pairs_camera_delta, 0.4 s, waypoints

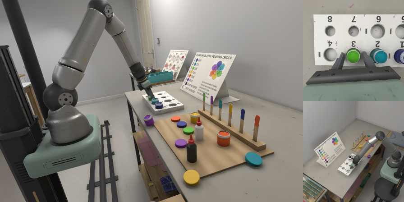R 0 -26 1092, 43 80 41, 35 27 -90, 56. Base. Camera 383, -11 -94 -33

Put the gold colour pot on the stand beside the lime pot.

position x=+0 y=-9 z=-4 rotation rx=+0.4 ry=-0.1 rz=+0.4 grip=-1 | base forward=+0 left=+0 turn_left=+0.0
